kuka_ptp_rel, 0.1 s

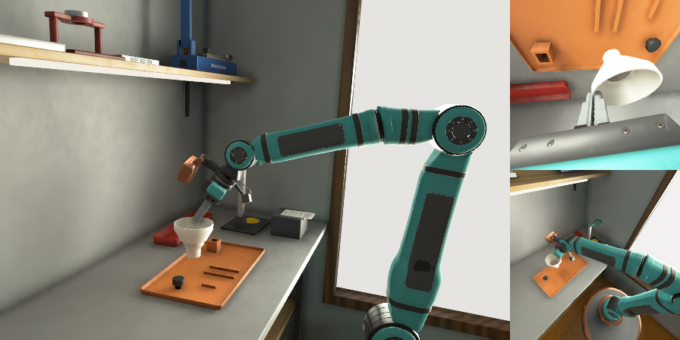R joints -36 -13 119 5 42 -9, 515 342 146, 40 36 -84, -68 74 0, 2. Camera -387 993 503, 71 -68 -19, -69 -72 4

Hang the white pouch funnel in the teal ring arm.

PTP_REL {A1 1.67, A2 -0.52, A3 -1.26, A4 -0.26, A5 1.90, A6 0.37}
GRIP(0.0)
